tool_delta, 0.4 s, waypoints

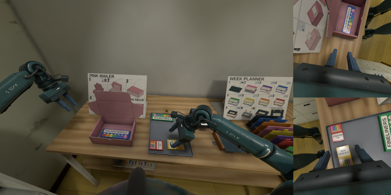R 135 492 293, -44 90 4, 7 -1 100, 78. L -392 363 394, 35 94 -3, -9 0 -100, 32. Base. Head -4 38. Camera 571, 0 61 79, 100 0 0

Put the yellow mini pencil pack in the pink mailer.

R465496487500502500500 L500500500 B500500500
